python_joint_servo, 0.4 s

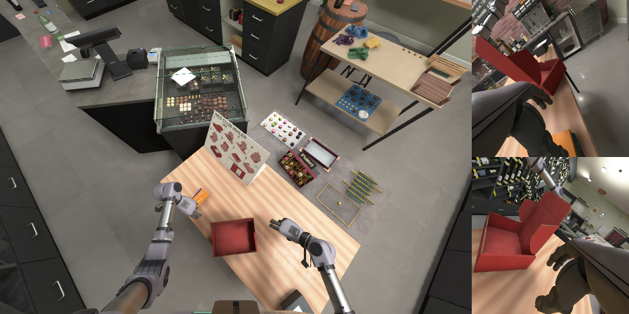R joints -39 18 114 65 -47 -73, 209 -209 1021, 13 20 -97, 57 78 24, 56, tips 15 11 125, 24 82 125, 5 83 125, -11 40 66, -27 38 59. L joints 1 7 80 39 -100 -122, 299 249 968, 0 0 -100, 51 86 0, 82, tips 14 2 124, 25 -95 126, 5 -95 126, -11 -40 66, -27 -38 59. Torso joints 796. Base. Head 0 66. Camera 219 0 1885, 41 0 -91, 0 -100 0
right.servo_j([-0.683, 0.311, 1.992, 1.140, -0.824, -1.280])
right.gripper.move(0.056)
right.move_thumb(0.015, 0.011, 0.125)
right.move_index(0.024, 0.082, 0.125)
right.move_middle(0.005, 0.083, 0.125)
right.move_ring(-0.011, 0.040, 0.066)
right.move_little(-0.027, 0.038, 0.059)
left.servo_j([0.009, 0.128, 1.388, 0.678, -1.753, -2.132])
left.gripper.move(0.082)
left.move_thumb(0.014, 0.002, 0.124)
left.move_index(0.025, -0.095, 0.126)
left.move_middle(0.005, -0.095, 0.126)
left.move_ring(-0.011, -0.040, 0.066)
left.move_little(-0.027, -0.038, 0.059)
torso.move(0.796)
base.move(0.000, 0.000, 0.000)
head.move(0.001, 1.153)

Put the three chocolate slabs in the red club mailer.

right.servo_j([-0.688, 0.310, 1.994, 1.139, -0.825, -1.281])
right.gripper.move(0.057)
right.move_thumb(0.016, 0.011, 0.124)
right.move_index(0.024, 0.082, 0.126)
left.servo_j([0.005, 0.130, 1.390, 0.679, -1.753, -2.132])
left.move_thumb(0.015, 0.002, 0.124)
left.move_index(0.025, -0.095, 0.125)
left.move_middle(0.005, -0.095, 0.125)
left.move_ring(-0.011, -0.040, 0.067)
base.move(0.065, -0.015, -0.086)
head.move(-0.001, 1.153)
